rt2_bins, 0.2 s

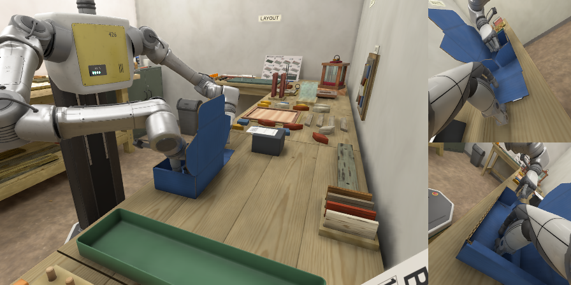R 590 -98 5, -1 5 -100, -21 98 5, 3, tips 18 38 121, 19 66 123, 7 47 80, -11 44 72. L 551 168 11, 6 -15 -99, -39 91 -16, 28, tips 15 -20 122, 17 -81 123, 7 -47 81, -11 -44 71. Base. Camera 1046 -610 407, -52 77 -37, 83 56 0

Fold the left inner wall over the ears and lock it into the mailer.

0 128 128 128 128 128 128 174 128 126 128 128 129 128 128 128 128 128 128 128 129 126 124 128 128 127 187 128 128 128 128 128 128 128 128 128 128 128 128 128 128 128
